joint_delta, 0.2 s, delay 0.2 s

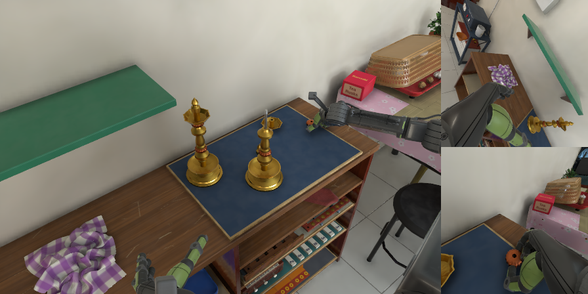R joints 40 56 -44 77 21 -63 115, 596 -515 9, 52 10 -85, 17 -98 0, 20, tips 17 22 106, 17 69 107, 6 43 72, -10 40 65, -21 39 59. L joints -11 67 46 140 -106 70 -55, 406 301 332, 61 -76 -24, -64 -65 41, 96, tips 15 12 123, 21 -106 124, 4 -106 125, -13 -107 122, -28 -104 102. Torso joints 377. Base. Camera 110 454 841, 54 -52 -66, -73 -68 -6

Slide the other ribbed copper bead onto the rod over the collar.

R502501502509503491499484t501517495i503483494m500500495r500500496l501501496 B500500500
